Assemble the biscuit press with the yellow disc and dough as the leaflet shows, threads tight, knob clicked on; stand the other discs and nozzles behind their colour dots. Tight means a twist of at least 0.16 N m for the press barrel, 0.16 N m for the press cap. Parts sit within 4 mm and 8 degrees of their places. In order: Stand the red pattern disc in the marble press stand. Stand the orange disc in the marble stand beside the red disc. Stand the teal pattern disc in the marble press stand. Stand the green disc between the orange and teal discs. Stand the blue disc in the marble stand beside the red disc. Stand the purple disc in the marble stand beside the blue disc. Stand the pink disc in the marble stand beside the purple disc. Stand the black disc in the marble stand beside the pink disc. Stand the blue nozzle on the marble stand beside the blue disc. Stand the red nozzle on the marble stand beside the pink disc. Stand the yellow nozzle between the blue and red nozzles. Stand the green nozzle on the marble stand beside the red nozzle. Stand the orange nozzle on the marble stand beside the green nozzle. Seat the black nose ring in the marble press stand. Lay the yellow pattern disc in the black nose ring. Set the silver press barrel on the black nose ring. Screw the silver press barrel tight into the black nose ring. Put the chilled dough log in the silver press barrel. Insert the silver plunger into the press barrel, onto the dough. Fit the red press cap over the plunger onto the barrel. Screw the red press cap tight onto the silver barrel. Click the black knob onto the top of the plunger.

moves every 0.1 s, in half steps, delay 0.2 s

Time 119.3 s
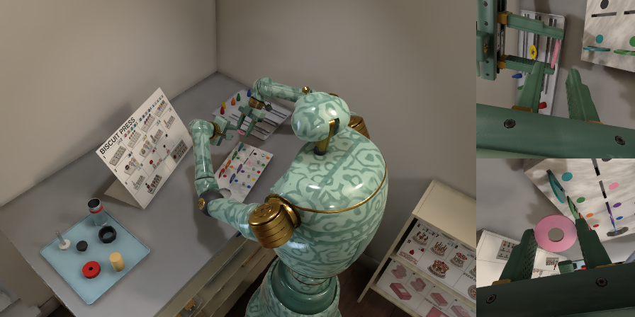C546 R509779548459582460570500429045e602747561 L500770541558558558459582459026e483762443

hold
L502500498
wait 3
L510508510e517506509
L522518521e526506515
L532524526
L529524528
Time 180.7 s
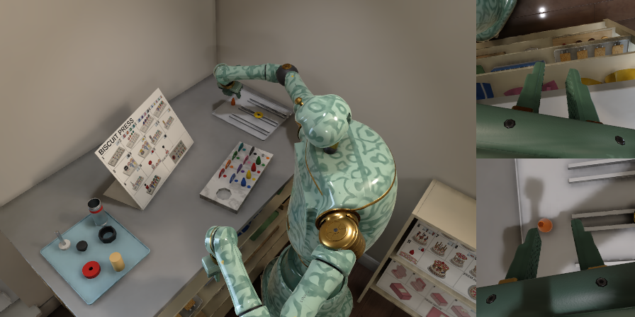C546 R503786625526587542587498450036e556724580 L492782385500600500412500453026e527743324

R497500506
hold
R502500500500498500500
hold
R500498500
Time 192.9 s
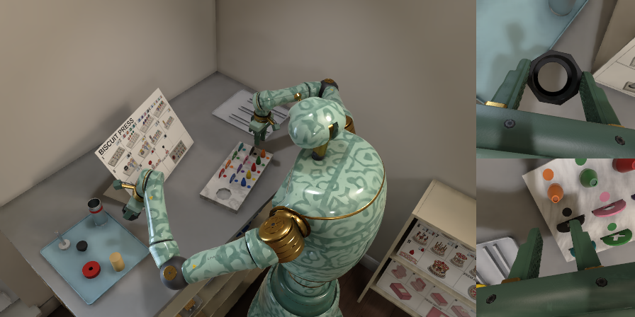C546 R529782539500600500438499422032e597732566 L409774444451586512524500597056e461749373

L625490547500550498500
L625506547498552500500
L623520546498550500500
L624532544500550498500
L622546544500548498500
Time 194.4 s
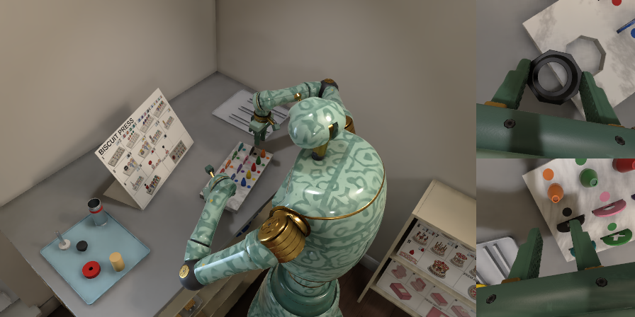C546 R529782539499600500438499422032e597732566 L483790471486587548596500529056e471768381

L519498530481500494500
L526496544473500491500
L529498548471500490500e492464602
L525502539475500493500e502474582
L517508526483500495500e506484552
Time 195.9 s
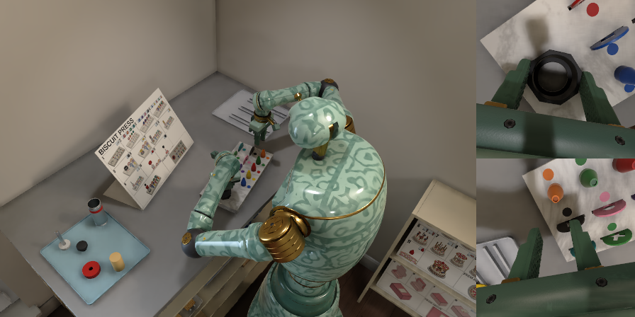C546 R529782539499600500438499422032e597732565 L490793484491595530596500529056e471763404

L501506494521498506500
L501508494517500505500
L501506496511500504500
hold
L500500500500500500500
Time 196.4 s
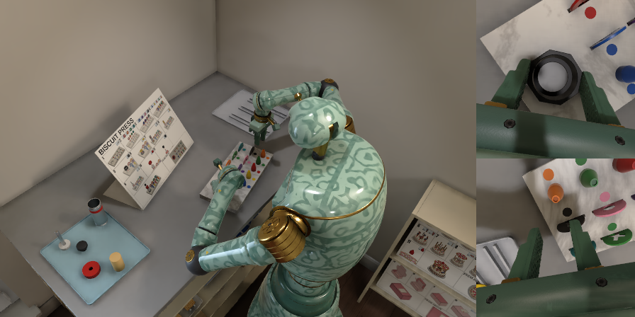C546 R529782539499600500438499422032e597732565 L490794483485587547595500530056e475771394

hold
hold
L500506498
L500514498
L500512498
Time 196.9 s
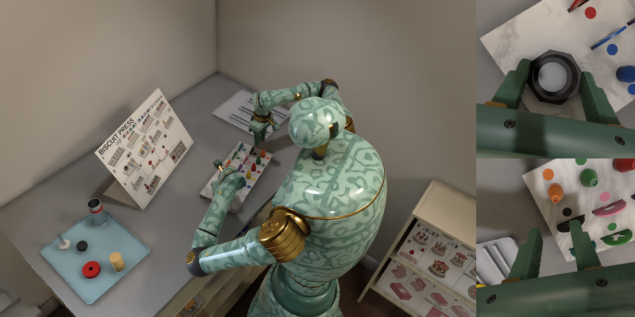C546 R529782539499600500438499422032e597732566 L490795483485587548595500530056e475772393

hold
hold
R500500500500500500528 L500500500500500500511
hold
R500498498
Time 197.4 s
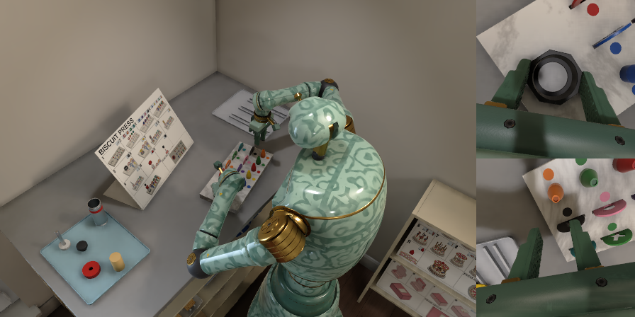C546 R529782539499600500438499422032e597732566 L490797483485587548595500530059e476773392

hold
R502500502 L500494498
R501504518 L499472494500496498500
R500506541 L494452487499488496500e486482511
R502510564 L481456462496464489500e482478501
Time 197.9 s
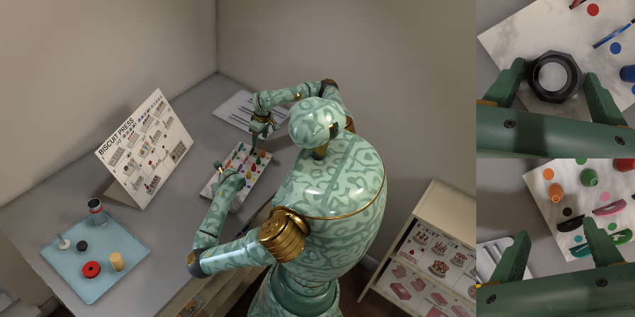C546 R529782539499600500438499422060e597732565 L490796483485587548595500530067e476772392

R503514580500498500500 L468472435492438480500e475474481
R501516592 L459482419490424476500e470466466
R500518596 L457488414490420476500
R501518598 L459490415490420476500
R501518598502498500500 L461492415490420476500
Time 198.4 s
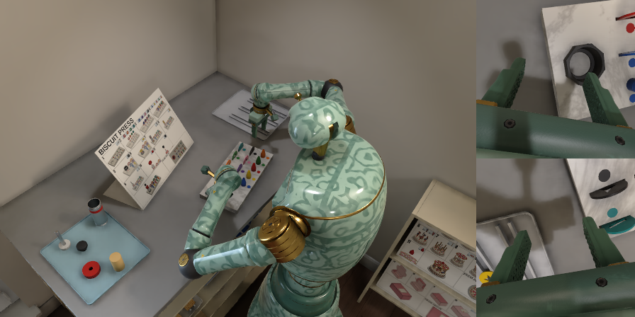C546 R529785557500600499439499421060e601732565 L484787471480591537576490564067e470766389

R501516598 L462490413489420473500
R499516598 L462490413489418473500
R499518598 L464490414491420474500e484444436
R500518596502498500500 L465490416490420476500e491452431
R501516590 L467490418490422476500
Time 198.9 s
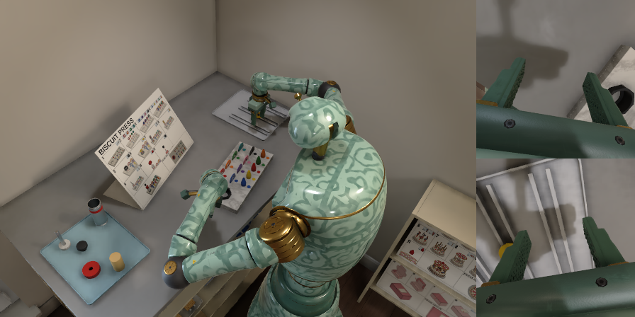C546 R529790585500600499439499420060e599734565 L473784446483598514504487599067e462751374

R501514582 L468490423490426476500
R498510563 L475490438492440480500
R500506543 L484492456495458485500
R500502522 L492496478497478493500
L498498491498492498500
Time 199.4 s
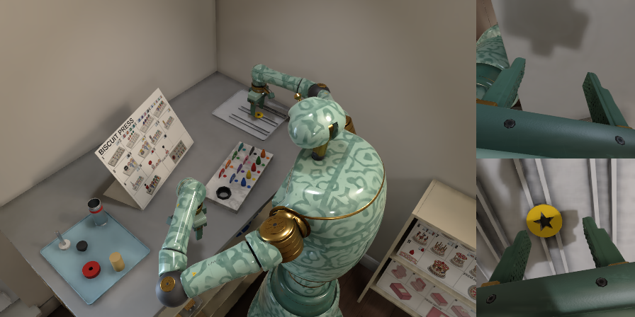C546 R529794605500600499440499420060e589737565 L466782429497600501447497585067e461740357

hold
hold
hold
hold
R509514498
R517528497500498498500
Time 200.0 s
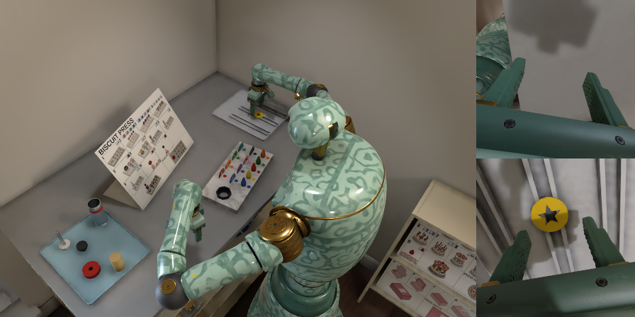C546 R529794608500600500440500420060e588737565 L465782426500600500439500579067e462738355

R516536499
R508530500
R502518498
hold
hold
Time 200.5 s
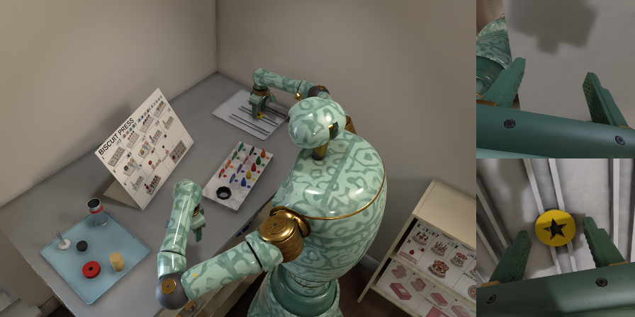C546 R532801607501600500441500419060e589739564 L465782426500600500439500579067e462738355

R500500500500500502481
hold
hold
hold
R500494498
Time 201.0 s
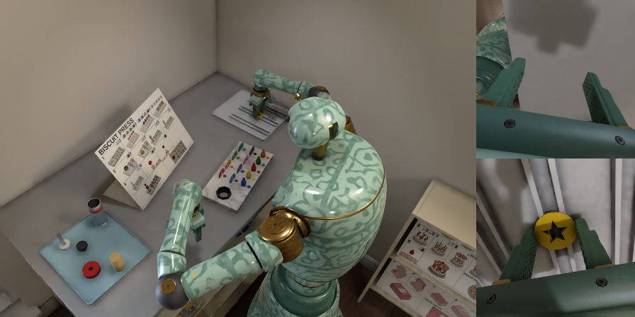C546 R532802607500600500441500419045e589740564 L465782426500600500439500579067e462738355

R498474489500502500496
R491454474
R477452441500504500500
R463460409500506498500
R454468389500506498500
R451472383498506500500
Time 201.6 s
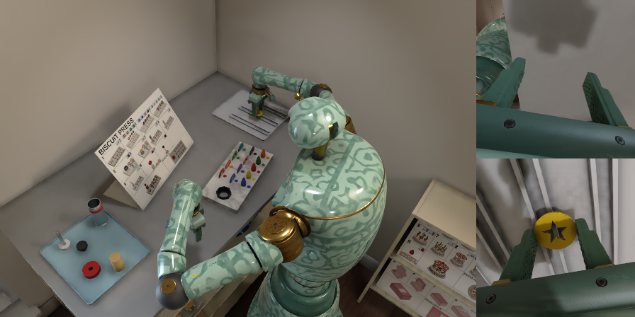C546 R530796604500600501440500420045e592737565 L465782426500600500439500579067e462738355

R452474381498506500500
R454476381498508500500
R452478381498508500500
R450482378498508500500
R450486380498506500500
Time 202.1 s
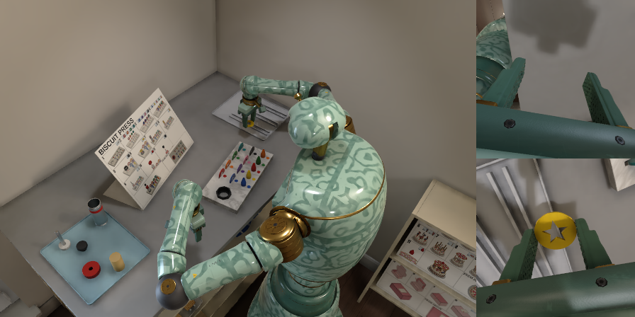C546 R517787572500600502435501424045e589736565 L465782426500600500439500579067e462738355

R452490381498506500500
R452494379498506500500
R452496379500508502500
R453498387500508502500
R457500394498506500500
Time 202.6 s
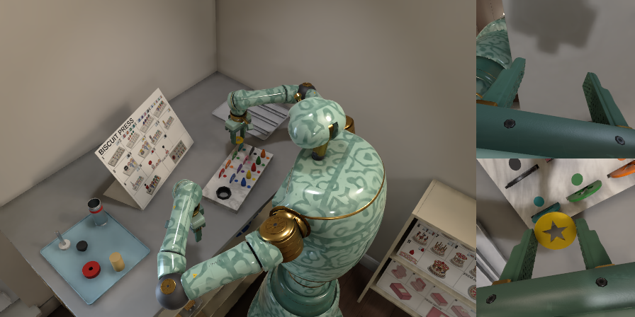C546 R505784540501600501430501429045e573735563 L465782426500600500439500579067e462738355

R466502412498504500500
R474502436500504502500e452506474
R488502467e476508485
R498500489e493504495
hold
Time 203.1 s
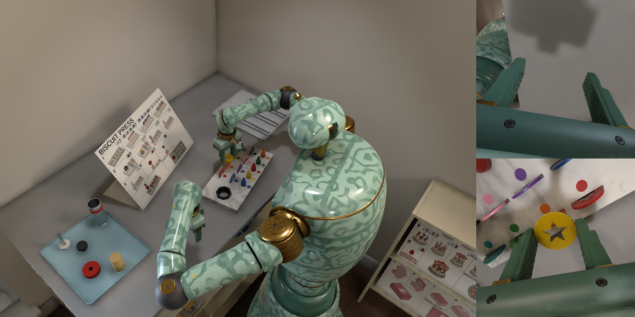C546 R495784516501600501426501433045e554735555 L465782426500600500439500579067e462738355

hold
R500498500
R500490498e500472502 L500490500e500484498
R500474498e500440500 L502476498e503458496
R502456500e504418499 L502458498e505438495
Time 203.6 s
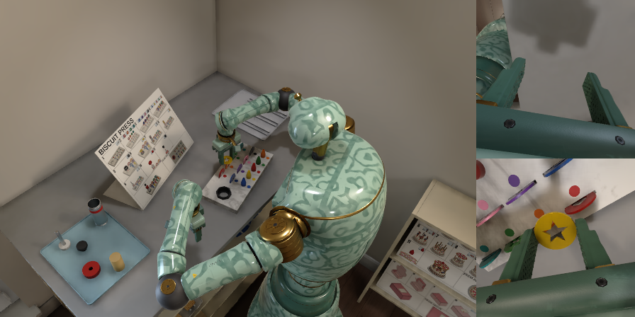C546 R494785514500600501426501433045e553735555 L465782426500600500439500579067e462738355

R502446498e505414497 L502448498e505430495
R502444500e505416495 L502444500e505430497
R500448500e505424493 L500448500e507436497
R500452500e505432493 L500452500e507442497
R502456500e503440493 L500456498e507446497
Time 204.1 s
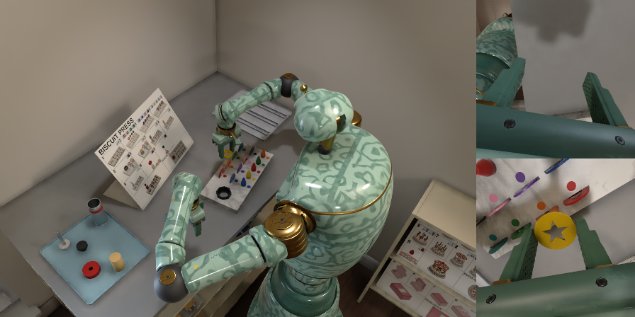C546 R494775514500600501426501433045e554716554 L465772426500600500439500579067e463723354

R500458500e503444493 L500458500e506448499
R500458500e502442492 L502458500e506448499
R500460500e502442492 L502460500e506450499
R502470498e502450492 L500472500e506456499
R500484500e499466494 L500484500e504472499
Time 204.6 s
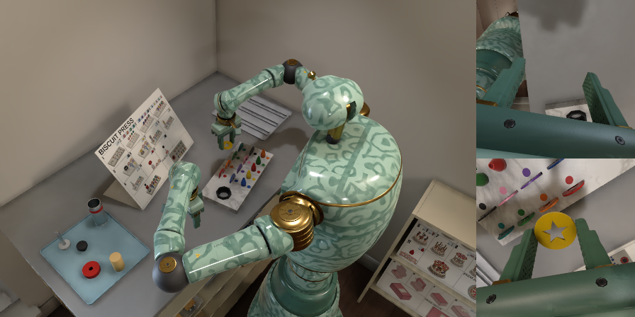C546 R494762514500600501426501433045e555699552 L465759426500600500439500579067e464708354

L500496500e502490502
hold
R500498500
hold
hold
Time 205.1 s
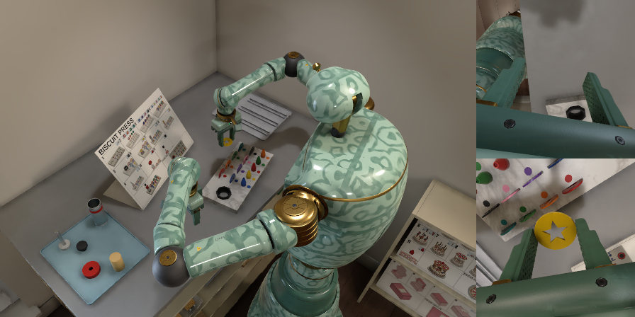C546 R494759514501600501426501433045e555692551 L465756426500600500439500579067e465702354

R499510484500494500500
R497528463500488500500
R494546436500480500500
R492560417500476500500
R491566409500472500500
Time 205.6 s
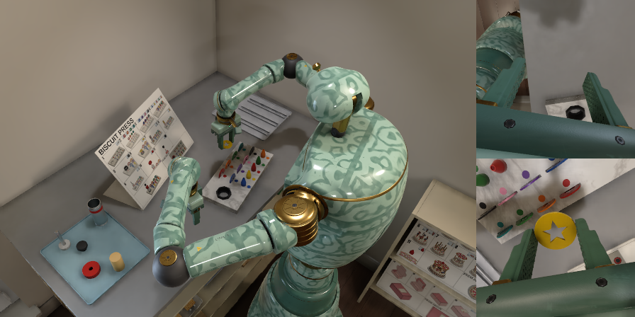C546 R494761511501600501429501430045e553694549 L465756426500600500439500579067e465702354

R491568409500470500500
R492572415500472500500
R492574423500478502500
R495566450498486502500
R498554477
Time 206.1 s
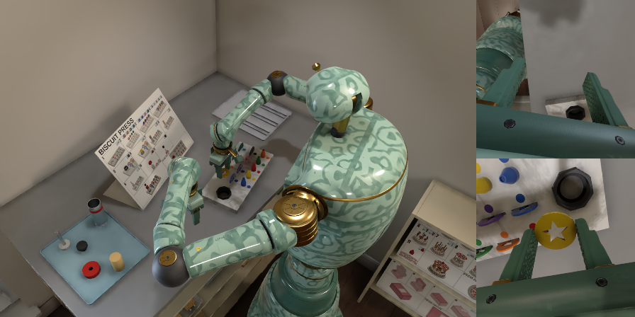C546 R491779488502600501448502415045e540706537 L465756426500600500439500579067e465702354

R501534496500498502500
hold
hold
hold
R504514501500502498500
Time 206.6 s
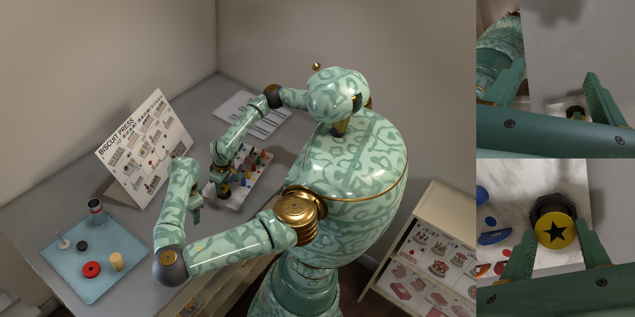C546 R491791481501600501454501411045e538714531 L465756426500600500439500579067e465702354

R506528501501502496500
R506526499
R502514498
hold
hold
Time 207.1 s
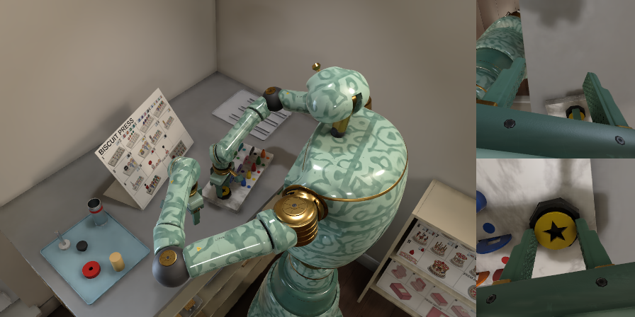C546 R492795482503600501453502412045e538717530 L465756426500600500439500579067e465702354

hold
R500502500500500500513 L502500500500500500494
hold
hold
hold
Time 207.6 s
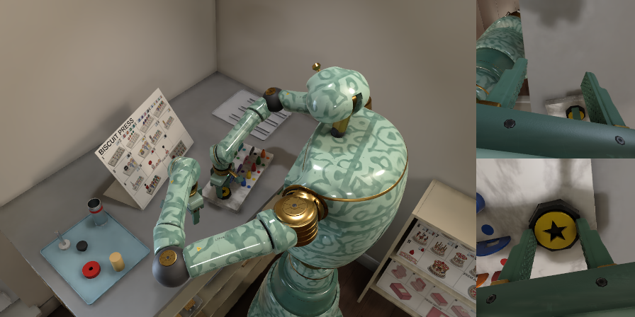C546 R492795481502600501453502412058e538717530 L465756426500600500439500579061e465702354

R502486500 L489500492500494500500
R502468500 L470504478500482500500
R508450502500496500500 L449510460500468500500
R524440505500488500500 L427516443500456500500
R546446513500478500500 L415518435500450500500
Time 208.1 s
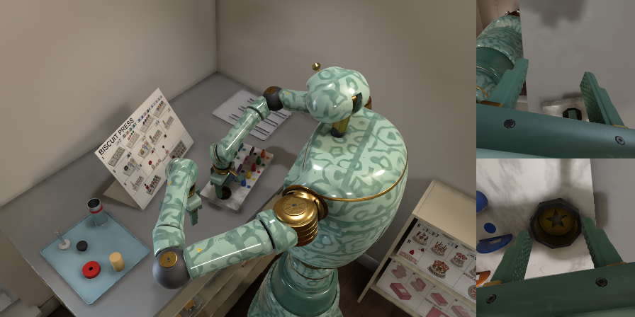C546 R492793482502600501453502412058e538715531 L462756424500600500434500575061e466702352

R572466520500466500500 L409518432500446500500
R587486525500458500500 L407520431498444500500
R587496525498458500500 L409518432498446500500
R573498520498464500500 L407518431500446500500
R555498513500474500500 L407520431500446500500
